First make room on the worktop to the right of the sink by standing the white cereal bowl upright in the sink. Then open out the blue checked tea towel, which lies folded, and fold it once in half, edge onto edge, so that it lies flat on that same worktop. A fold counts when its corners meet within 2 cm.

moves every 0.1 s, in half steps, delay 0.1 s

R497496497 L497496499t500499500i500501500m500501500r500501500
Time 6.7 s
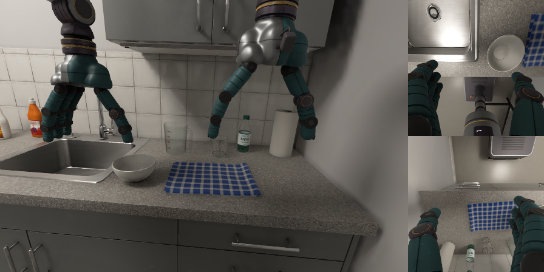C517 R542527361500600500400500508201t500381732i537616735m500616735r463616735e523381266 L414546391499600499600500493202t500620732i537383734m500383734r463383734e377393309

L506500499t500494500i500506500m500506500r500506500
L520506502t500488500i500512500m500512500r500512500
L540514507t500489500i500512500m500512500r500512500
L558520514502500499500t500490500i500510500m500510500r500510500
L577526517t500494500i500504500m500504500r500504500
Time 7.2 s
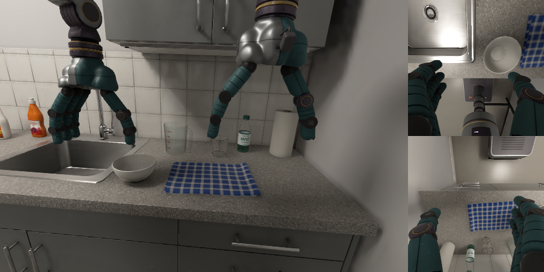C517 R542527361500600500400500508201t500381732i537616735m500616735r463616735e523381266 L421549393499600499600500493181t500607732i537397735m500397735r463397735e382396311

L590532522t500503500i500501500m500501500r500501500
L589538521t500496502i500504501m500504501r500504501
L577544517t500500499i500501500m500501500r500501500
R497496499 L555548511t500495500i500502500m500502500r500502500
L532554508t500488502i500506501m500506501r500506501
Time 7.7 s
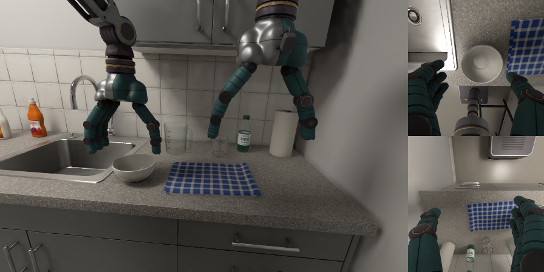C517 R542527361500600501400500508201t500381732i537616735m500616735r463616735e523381266 L442560398498600498600501493175t500604733i537401735m500401735r463401735e397410318

L514558503t500498500i500500499m500500499r500500499
L503560501t500501499i500498499m500498499r500498499
L497552499t500505498i500496499m500496499r500496499e497534519
L495538498
L497520497
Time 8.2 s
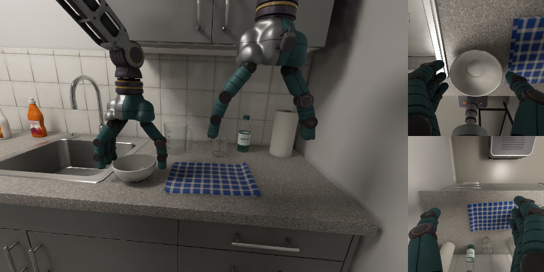C517 R542527361500600500400500508201t500381732i537616735m500616735r463616735e523381266 L444574399499600499600501493174t500603732i537400735m500400735r463400735e400418322

hold
hold
L497496499
hold
Rt500503500i500497500m500497500r500497500 Lt500494500i500503500m500503500r500503500
